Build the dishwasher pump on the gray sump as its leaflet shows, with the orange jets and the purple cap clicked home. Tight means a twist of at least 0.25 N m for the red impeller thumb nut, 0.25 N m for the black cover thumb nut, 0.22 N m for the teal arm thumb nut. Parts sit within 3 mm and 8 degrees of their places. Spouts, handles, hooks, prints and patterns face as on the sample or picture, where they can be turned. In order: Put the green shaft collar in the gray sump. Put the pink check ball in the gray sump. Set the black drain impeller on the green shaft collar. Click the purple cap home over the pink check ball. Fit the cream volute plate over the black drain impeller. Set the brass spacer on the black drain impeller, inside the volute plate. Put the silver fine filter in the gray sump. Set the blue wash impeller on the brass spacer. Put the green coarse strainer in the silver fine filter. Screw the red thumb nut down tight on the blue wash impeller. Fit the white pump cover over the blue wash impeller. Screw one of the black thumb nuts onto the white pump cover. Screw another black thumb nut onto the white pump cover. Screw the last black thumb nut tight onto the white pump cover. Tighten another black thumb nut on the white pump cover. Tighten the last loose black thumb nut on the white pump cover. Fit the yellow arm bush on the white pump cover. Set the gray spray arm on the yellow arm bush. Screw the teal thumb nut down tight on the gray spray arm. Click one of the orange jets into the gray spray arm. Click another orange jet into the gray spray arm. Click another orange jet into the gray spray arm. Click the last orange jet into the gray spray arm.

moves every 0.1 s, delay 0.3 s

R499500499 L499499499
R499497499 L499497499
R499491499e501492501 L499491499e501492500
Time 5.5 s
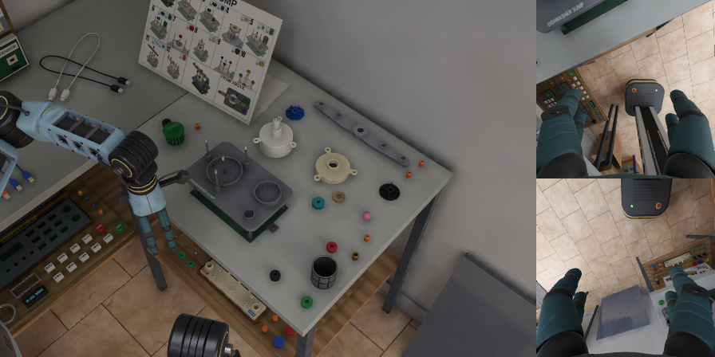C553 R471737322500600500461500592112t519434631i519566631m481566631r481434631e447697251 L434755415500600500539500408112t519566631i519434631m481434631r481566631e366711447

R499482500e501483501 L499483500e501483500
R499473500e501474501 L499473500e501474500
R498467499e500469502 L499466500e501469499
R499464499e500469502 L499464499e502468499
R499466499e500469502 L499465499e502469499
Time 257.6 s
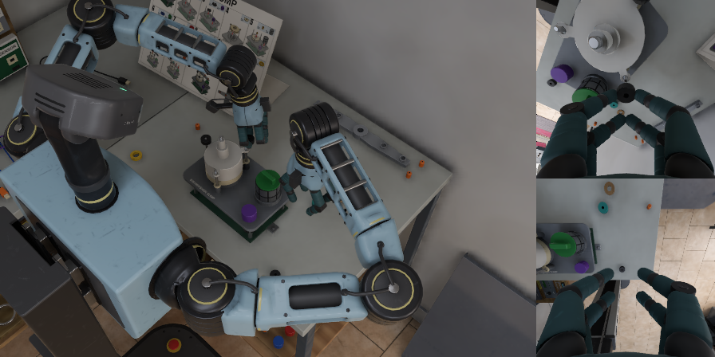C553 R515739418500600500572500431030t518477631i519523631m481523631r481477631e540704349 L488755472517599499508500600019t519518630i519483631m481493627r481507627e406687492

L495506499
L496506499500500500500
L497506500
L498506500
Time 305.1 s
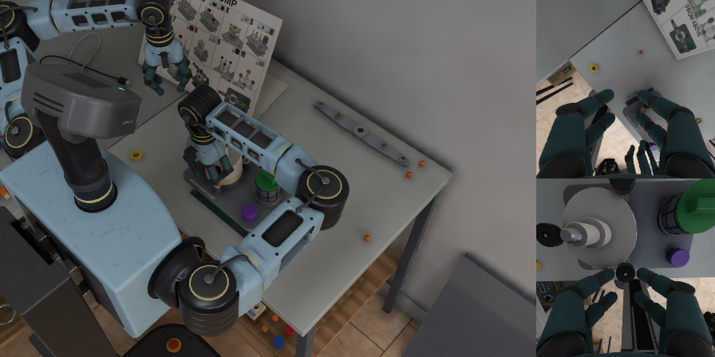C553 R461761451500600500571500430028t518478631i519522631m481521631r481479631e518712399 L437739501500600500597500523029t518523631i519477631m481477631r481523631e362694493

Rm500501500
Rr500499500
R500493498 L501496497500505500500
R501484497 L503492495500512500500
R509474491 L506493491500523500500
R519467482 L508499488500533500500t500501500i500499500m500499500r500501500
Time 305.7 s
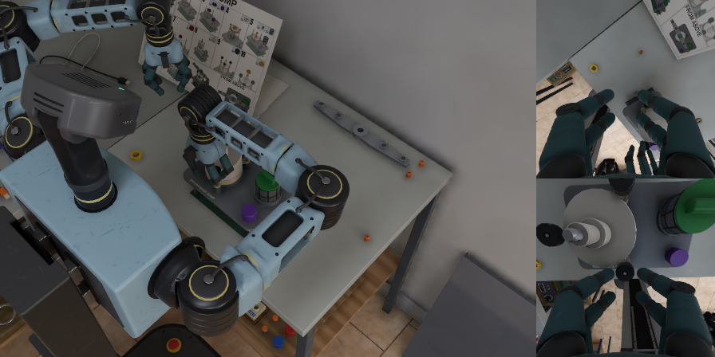C553 R462761451500600500571500430029t518478631i519523631m481523631r481477631e518712399 L437739501500600500598500522029t518523631i519477631m481477631r481523631e362694493

R530464472500499500500 L510506486500541500500
R538464465e531474463 L512511484500546500500
R540467463 L513513484500549500500e511501504
R538470464499499500500 L513514483500550500500e511501504
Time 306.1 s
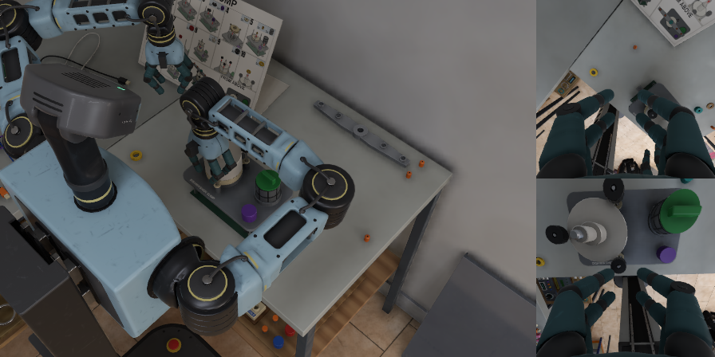C553 R466752447500600501571501430029t518478631i519523631m481523631r481477631e522708395 L439738498500600500600500491031t518524631i519477631m481477631r481523631e364693494

R532476469499499500500e521484464 L512514484500550500500e511501504
R524482476e515484470 L512514484500550499500e511500503
R515488484e509484479 L512514484500550499500
Re504490489 L512514484500550499500
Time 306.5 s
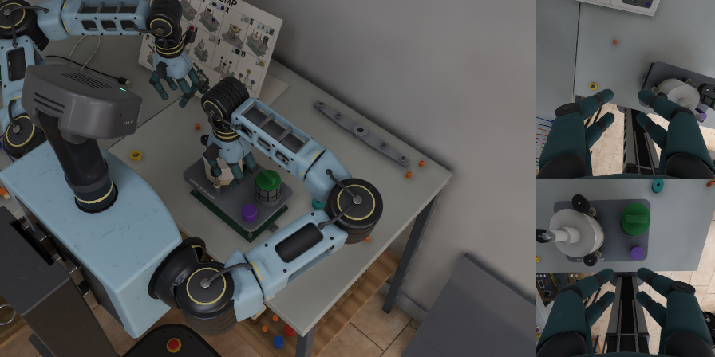C553 R477743437500600501572501430029t518478631i519523631m481523631r481477631e529702385 L443742494499600500585500447031t518524631i519476631m481477631r481523631e366694494

R503497496 L511514484500550500500
L512515484500550500500
L512515484500550500500
L512515484500550500500
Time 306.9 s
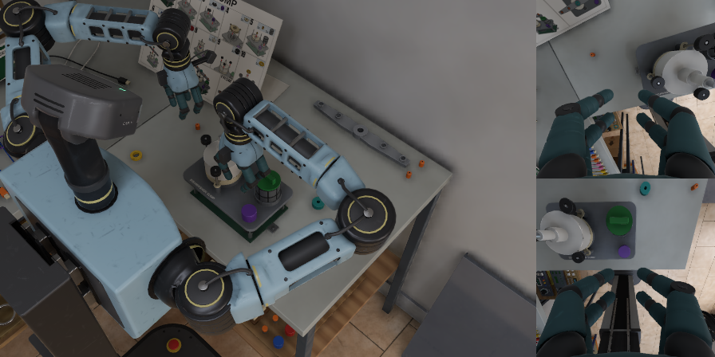C553 R482739432500600500572501431029t518478631i519523631m481523631r481477631e533697377 L447747488500600500538500408031t518524631i519476631m481477631r481523631e371694496

L511514484500548500500
L511513485500545499500
L509511487500538499500
L507509490500529500500
